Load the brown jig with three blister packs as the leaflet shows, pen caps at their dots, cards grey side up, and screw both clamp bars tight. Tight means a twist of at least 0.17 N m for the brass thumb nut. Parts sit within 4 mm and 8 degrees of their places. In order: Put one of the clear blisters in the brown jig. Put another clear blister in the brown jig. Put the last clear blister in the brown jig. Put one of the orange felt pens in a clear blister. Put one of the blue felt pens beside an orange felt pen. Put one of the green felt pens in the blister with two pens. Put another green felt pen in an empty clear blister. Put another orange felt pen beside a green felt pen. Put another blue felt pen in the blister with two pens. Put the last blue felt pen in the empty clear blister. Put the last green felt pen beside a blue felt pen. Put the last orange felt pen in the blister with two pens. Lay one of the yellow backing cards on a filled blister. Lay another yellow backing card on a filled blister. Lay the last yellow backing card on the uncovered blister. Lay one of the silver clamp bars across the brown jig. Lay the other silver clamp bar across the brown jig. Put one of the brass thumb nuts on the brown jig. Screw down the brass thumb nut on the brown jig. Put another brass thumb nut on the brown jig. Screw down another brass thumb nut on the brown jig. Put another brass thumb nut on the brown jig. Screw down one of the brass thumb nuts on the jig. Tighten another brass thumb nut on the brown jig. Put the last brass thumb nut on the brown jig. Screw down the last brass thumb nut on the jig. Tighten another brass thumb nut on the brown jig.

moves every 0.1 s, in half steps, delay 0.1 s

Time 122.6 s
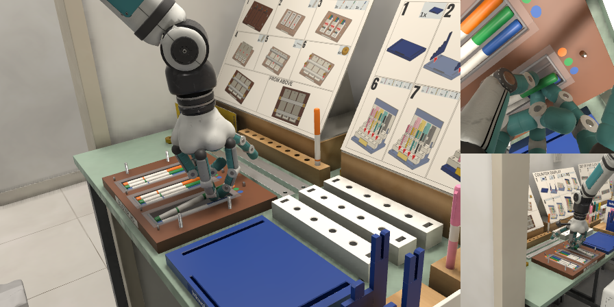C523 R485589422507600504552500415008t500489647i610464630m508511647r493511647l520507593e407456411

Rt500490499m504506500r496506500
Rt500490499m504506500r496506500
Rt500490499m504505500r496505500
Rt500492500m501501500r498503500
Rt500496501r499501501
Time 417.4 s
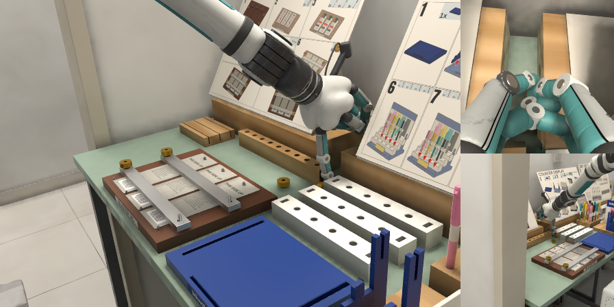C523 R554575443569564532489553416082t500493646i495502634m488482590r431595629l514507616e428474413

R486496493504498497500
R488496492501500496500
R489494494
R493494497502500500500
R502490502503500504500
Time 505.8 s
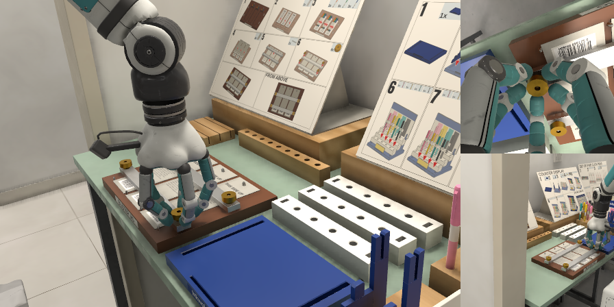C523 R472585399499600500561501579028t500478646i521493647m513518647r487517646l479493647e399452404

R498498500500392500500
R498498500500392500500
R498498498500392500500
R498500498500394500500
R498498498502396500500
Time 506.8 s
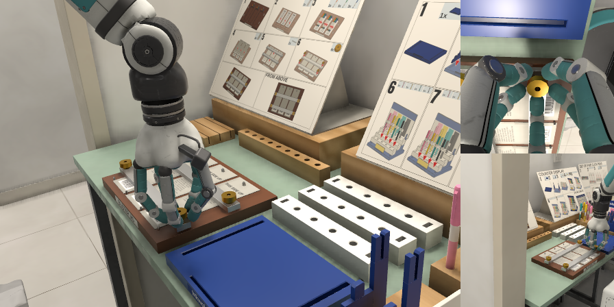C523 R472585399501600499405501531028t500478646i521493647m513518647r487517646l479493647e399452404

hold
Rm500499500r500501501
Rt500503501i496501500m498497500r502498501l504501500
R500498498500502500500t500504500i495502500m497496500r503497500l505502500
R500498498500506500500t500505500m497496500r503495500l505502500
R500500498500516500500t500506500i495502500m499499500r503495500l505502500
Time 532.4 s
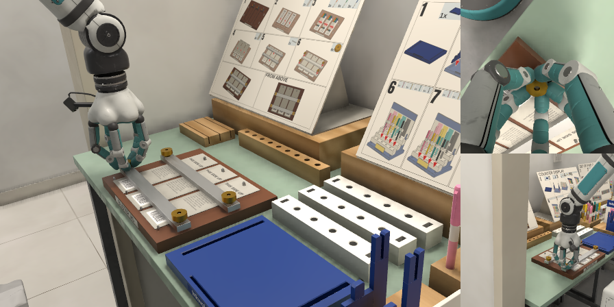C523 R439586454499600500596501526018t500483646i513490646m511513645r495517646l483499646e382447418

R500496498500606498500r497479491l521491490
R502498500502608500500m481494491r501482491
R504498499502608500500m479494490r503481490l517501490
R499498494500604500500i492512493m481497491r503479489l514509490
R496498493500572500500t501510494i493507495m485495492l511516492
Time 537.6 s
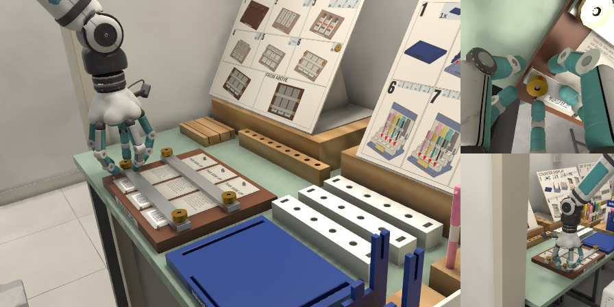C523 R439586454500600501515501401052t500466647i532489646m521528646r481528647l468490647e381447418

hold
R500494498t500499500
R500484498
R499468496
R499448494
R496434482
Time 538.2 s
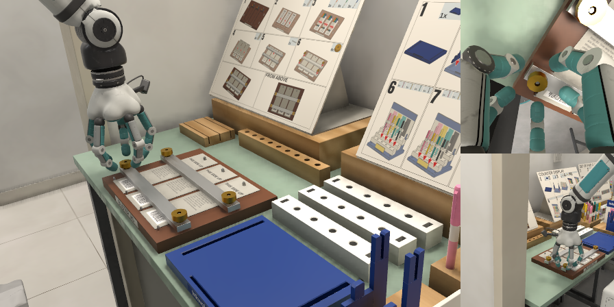C523 R439582454500600501515501401054t500465647i533489646m521528646r480528647l466489647e379446416

R492428461
R488430443
R483434430
R482440424
R484444424
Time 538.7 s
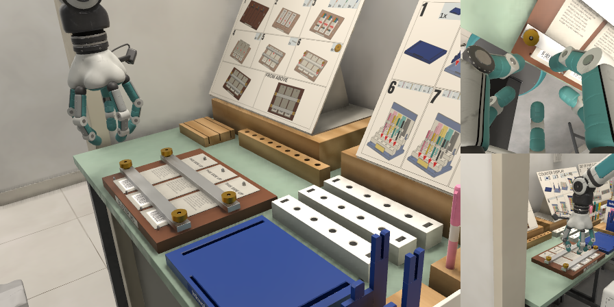C523 R437564443501600502515501401054t500465647i533489646m521528646r480528647l466489647e361444405

R487454437
R493476467
hold
hold
hold
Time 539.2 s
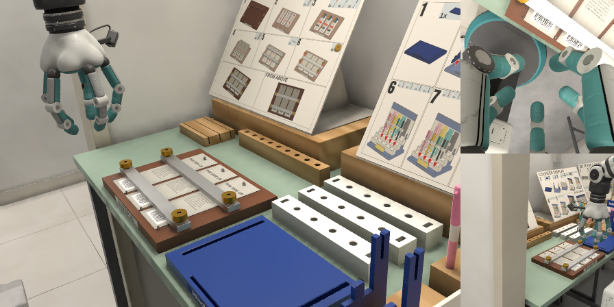C523 R434555431501600501515501401054t500465647i533489646m521528646r480528647l466489647e348446401

hold
hold
R502500498
R504500497
hold
hold
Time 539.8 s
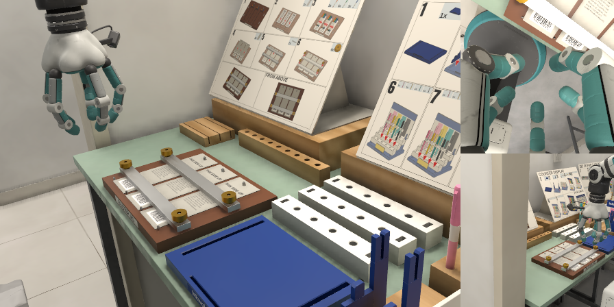C523 R434555431500600501515501401054t500465647i533489646m521528646r480528647l466489647e349446401

R500500498
hold
hold
hold
hold
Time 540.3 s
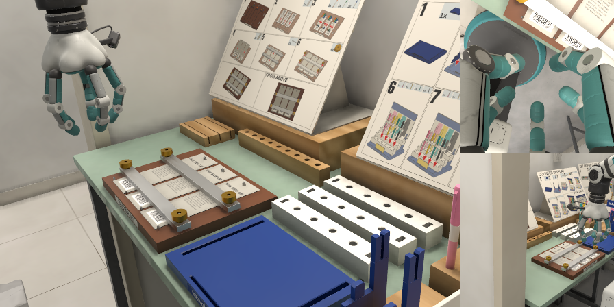C523 R434555431500600501515501401054t500465647i533489646m521528646r480528647l466489647e349446401

hold
hold
hold
hold
hold
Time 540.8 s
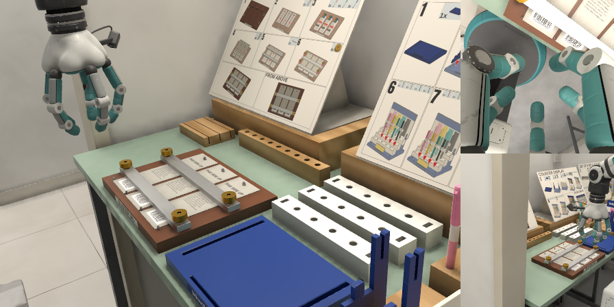C523 R434555431500600501515501401054t500465647i533489646m521528646r480528647l466489647e349446401

done
